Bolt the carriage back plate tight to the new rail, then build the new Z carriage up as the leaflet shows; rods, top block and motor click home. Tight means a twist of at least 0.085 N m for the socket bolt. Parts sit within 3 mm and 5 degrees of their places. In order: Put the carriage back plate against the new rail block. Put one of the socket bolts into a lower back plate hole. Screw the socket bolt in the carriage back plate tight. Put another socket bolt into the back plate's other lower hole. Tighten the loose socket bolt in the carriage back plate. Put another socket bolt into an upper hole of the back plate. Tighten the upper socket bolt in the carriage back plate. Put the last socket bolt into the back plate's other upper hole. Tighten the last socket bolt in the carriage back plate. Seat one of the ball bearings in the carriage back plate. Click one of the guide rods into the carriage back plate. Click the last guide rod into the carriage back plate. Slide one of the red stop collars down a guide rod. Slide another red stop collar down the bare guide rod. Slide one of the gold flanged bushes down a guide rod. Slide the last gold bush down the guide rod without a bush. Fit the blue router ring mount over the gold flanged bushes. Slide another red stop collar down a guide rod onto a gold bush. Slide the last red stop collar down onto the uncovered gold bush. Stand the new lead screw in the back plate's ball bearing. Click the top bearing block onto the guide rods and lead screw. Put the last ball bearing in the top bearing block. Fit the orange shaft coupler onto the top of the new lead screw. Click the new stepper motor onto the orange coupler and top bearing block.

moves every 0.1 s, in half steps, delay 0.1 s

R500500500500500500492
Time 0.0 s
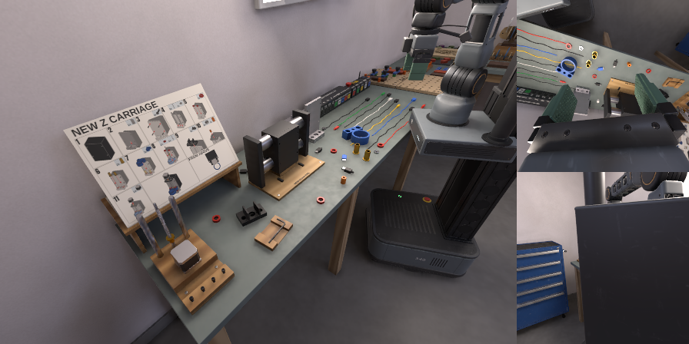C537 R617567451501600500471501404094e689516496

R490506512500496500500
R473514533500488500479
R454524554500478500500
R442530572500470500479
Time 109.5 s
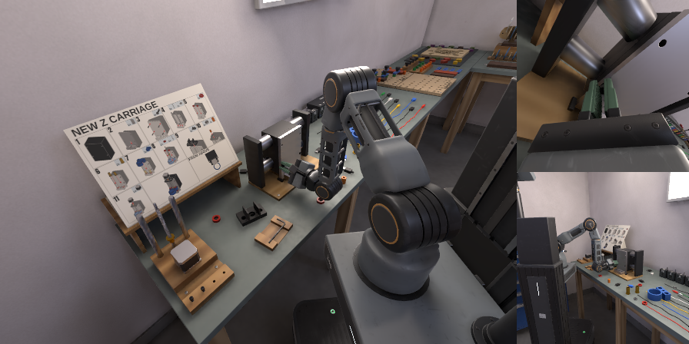C537 R513640440429501570546425547009e551555397

R500498498426500574510
R500498498447500551506
hold
R497498496521500481500
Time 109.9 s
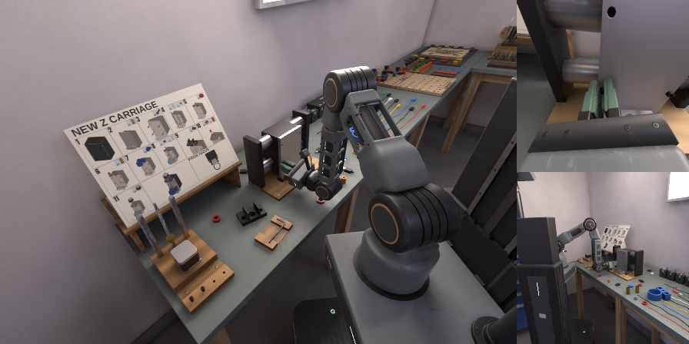C537 R513639440429501570568476569014e551554397

R500500498558500445500
R500502500576500428500
R500500500577500423500
R500500500577500423500
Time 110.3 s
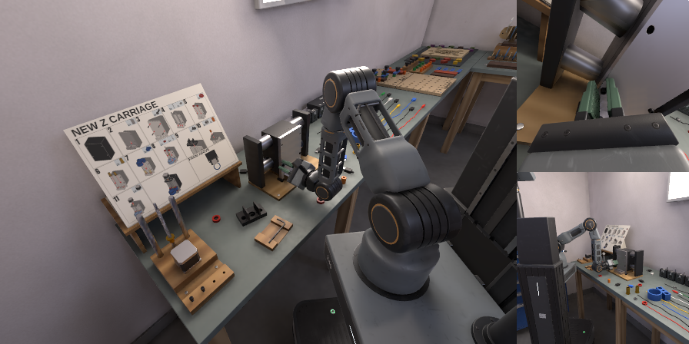C537 R513640440429500571548428549015e550555397

R500500500577500423500
R500500500577500423500
R500500500577500423500
R500500500577498423500
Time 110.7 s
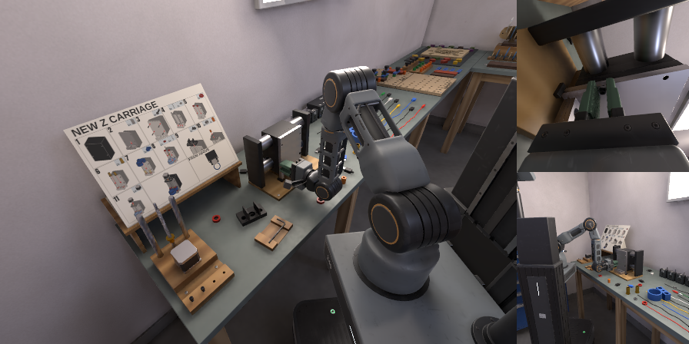C537 R513639440429501571497400498015e550555397

R500500500574498428486
R500498500551500452500
hold
R498496498477500524500
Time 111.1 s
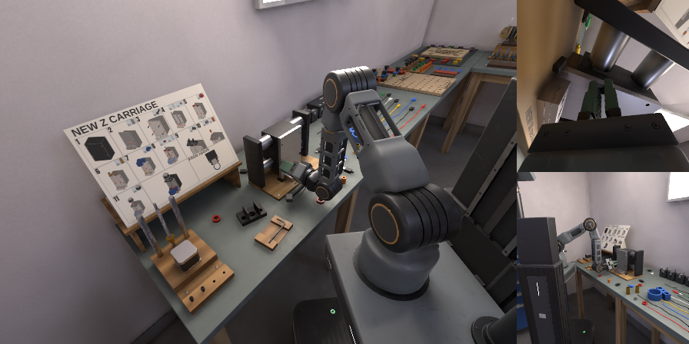C537 R513640440429501571457420458009e550555397

R500496498442500557500
R500496500424500574500
R500496500423500579500
R500496500423500577500
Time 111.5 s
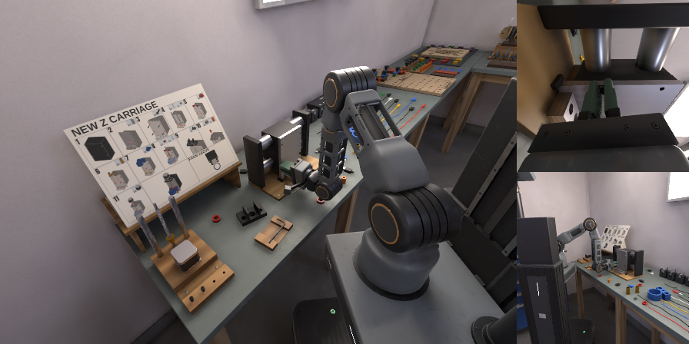C537 R513640440429501570501400503009e550555397

R500498500423500577500
R500498500423500577500
R500498498423500577500
R500498498423500577500
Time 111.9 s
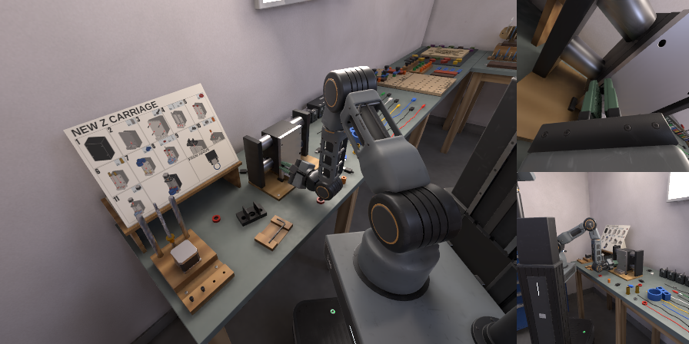C537 R513640440429501570551432553009e551554397

R500500498426500572510
R500500498449500550506
R498500498481500519500
R498500498523500478500
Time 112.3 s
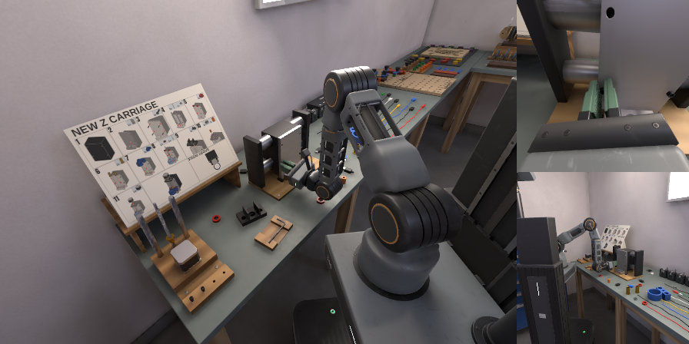C537 R513639440429501570568477570017e551555397

R500500500558502443500
R502500500576500426500
R500500498579500423500
R500500500578500425500
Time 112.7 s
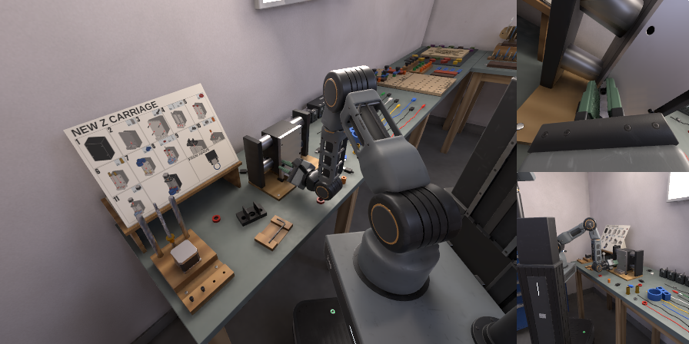C537 R513639440429501570548427550015e550554397

R500500500578500425500
R500500500579500423500
R500500500579500423500
R500500500577500423500
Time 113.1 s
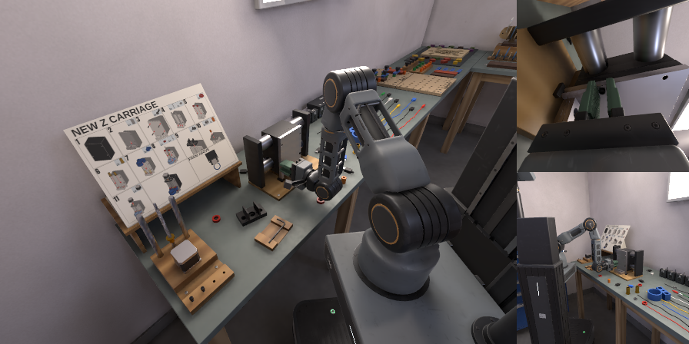C537 R513639440429500571497400498015e550555397

R500500500572500428485
R500500500549500450500
R500500500525500476500
R500500500509500493500
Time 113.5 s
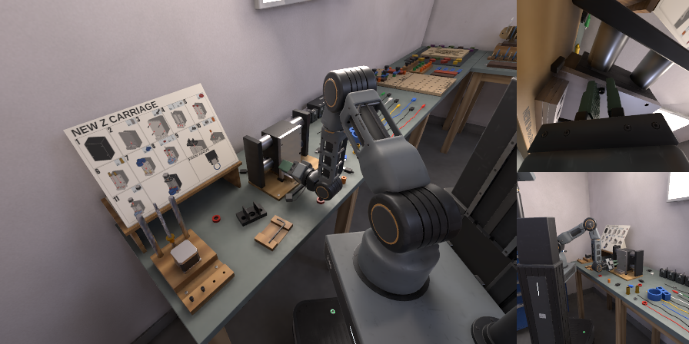C537 R513639440429501570456421457015e550554397

hold
hold
hold
hold
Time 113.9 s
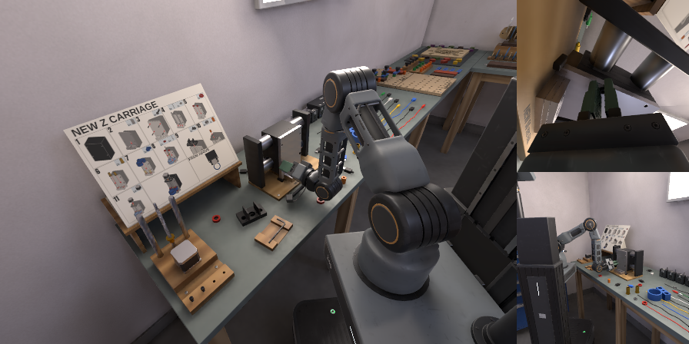C537 R513640440429501571455422456009e550555397

hold
R500496498468500531500
R500496498437500562500
R500496498425500576500
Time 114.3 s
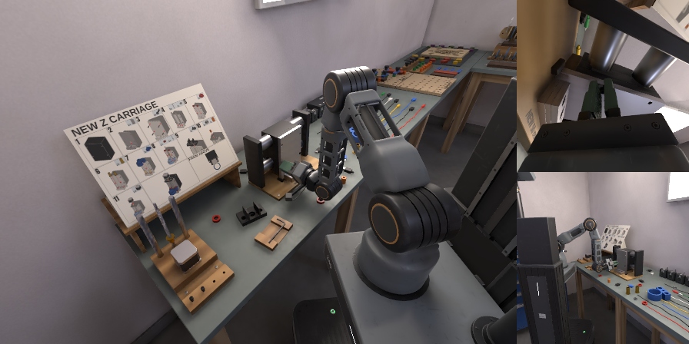C537 R513640440429501571467411469009e550555397

R500498498423500577500
R500498498423500579500
R500498498421500579500
R500498498421500579500
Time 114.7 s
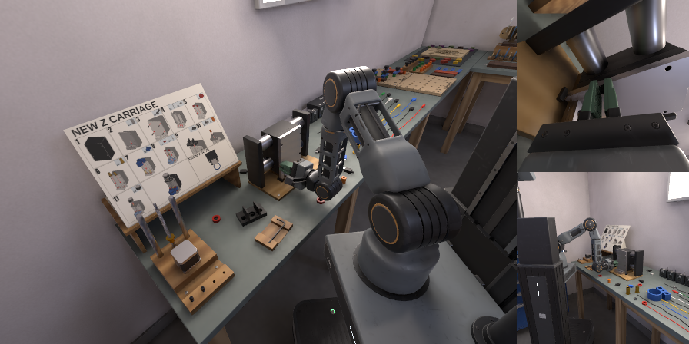C537 R513640440429501571528409530009e550555397

R500498498421500577500
R500498498423500577500
R500498498426500574510
R500498498449500552506
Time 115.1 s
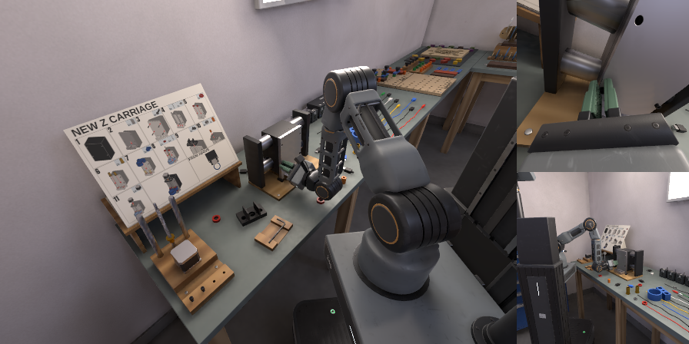C537 R513640441429501571563456564009e550554397

hold
R499498496523500478500
R500500498558500445500
R500500500574500428500
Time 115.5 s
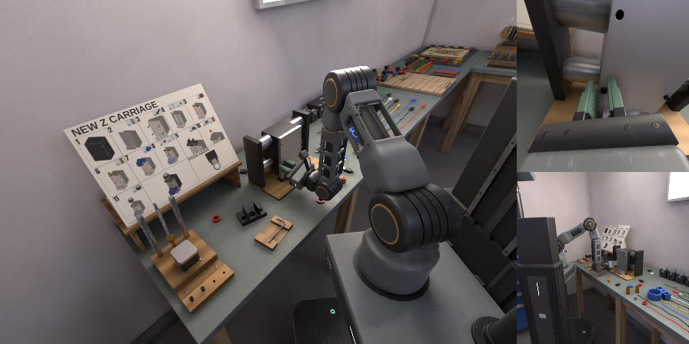C537 R513639440429500570561451562015e550555397

R500500500577500423500
R500500500577500423500
R500500500577500423500
R500500500579500423500
